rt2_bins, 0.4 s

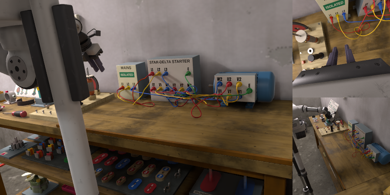R 712 56 206, 49 -14 -86, -29 -96 -1, 24. Base. Camera -287 -426 343, 93 26 -26, 24 -97 -11

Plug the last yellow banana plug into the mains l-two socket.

0 118 131 135 128 128 128 200 128 128 128
